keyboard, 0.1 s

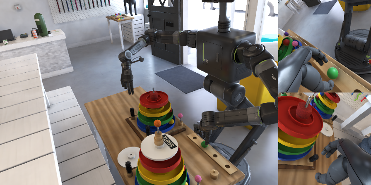R -118 641 1218, 0 100 0, 3 0 -100, 49, tips 15 15 124, 23 79 125, 6 79 125, -10 41 66, -21 39 60. L 265 782 866, 0 100 0, -1 0 -100, 49, tips 15 -14 124, 24 -79 125, 6 -79 125, -10 -40 66, -22 -39 60. Base. Camera 845, -5 48 88, 99 10 0

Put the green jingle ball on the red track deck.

L> f4 x1 thumb 0 -1 0 middle 1 1 0
